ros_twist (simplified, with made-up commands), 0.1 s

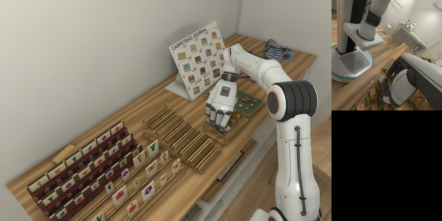R 451 -270 868, 0 1 -100, -29 96 0, 10, tips 25 44 155, 25 89 157, 9 62 105, -14 57 93, -30 55 84. Base. Camera 92 474 1634, 52 -56 -65, -75 -66 -3

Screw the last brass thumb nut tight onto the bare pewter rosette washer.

twist: {linear: {x: 0.000, y: 0.001, z: 0.102}, angular: {x: 0.00, y: 0.00, z: 0.00}}
gripper: {position: 0.010}
thumb: {thumb_x: 0.000, thumb_y: 0.000, thumb_z: 0.000}
index: {index_x: 0.000, index_y: 0.000, index_z: 0.000}
middle: {middle_x: 0.000, middle_y: 0.000, middle_z: 0.000}
ring: {ring_x: 0.000, ring_y: 0.000, ring_z: 0.000}
little: {little_x: 0.000, little_y: 0.000, little_z: 0.000}
cmd_vel: {linear: {x: 0.000, y: 0.000}, angular: {z: 0.00}}
